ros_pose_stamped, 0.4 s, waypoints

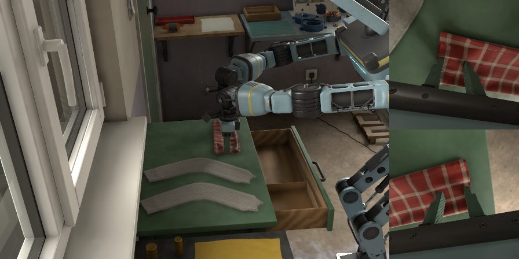R 634 -184 121, 5 -1 -100, -6 -100 1, 36. L 644 10 121, 5 0 -100, -6 -100 0, 36. Base. Camera 765 1548 1058, 0 -87 -49, -100 3 -6
right_pose: {position: {x: 0.6338, y: -0.1842, z: 0.1212}, orientation: {x: 0.999, y: -0.032, z: 0.026, w: 0.006}}
right_gripper: {position: 0.0358}
left_pose: {position: {x: 0.6436, y: 0.0097, z: 0.1214}, orientation: {x: 0.999, y: -0.028, z: 0.024, w: 0.002}}
left_gripper: {position: 0.0356}
base: {forward: 0.0000, left: 0.0000, turn_left: 0.000}

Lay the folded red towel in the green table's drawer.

right_pose: {position: {x: 0.6338, y: -0.1843, z: 0.1154}, orientation: {x: 0.999, y: -0.032, z: 0.027, w: 0.007}}
right_gripper: {position: 0.0259}
left_pose: {position: {x: 0.6436, y: 0.0098, z: 0.1164}, orientation: {x: 0.999, y: -0.028, z: 0.024, w: 0.005}}
left_gripper: {position: 0.0257}
base: {forward: -0.0001, left: 0.0001, turn_left: 0.001}
